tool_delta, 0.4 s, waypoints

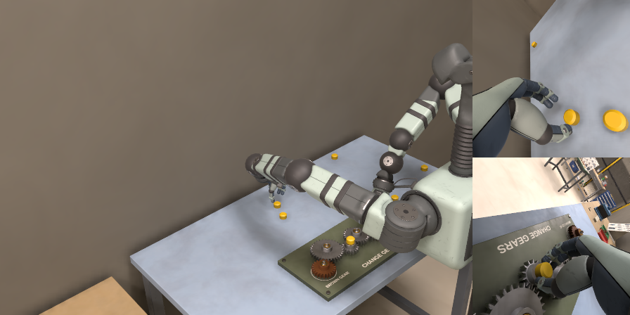R 358 1148 1438, -2 100 2, -60 1 -80, 19, tips 11 22 104, 20 54 105, 4 54 105, -8 36 47. L 65 1163 1651, 1 100 0, -55 1 -84, 39, tips 13 -13 104, 20 -65 105, 5 -65 105, -8 -34 55. Base. Camera 1209, -3 52 85, 100 6 0

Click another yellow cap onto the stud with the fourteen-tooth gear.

R497489479500500500510t501494500i500508500m500508500r500500502 L500500500500500500499t500500500i500500500m500500500r500500499 B500500500
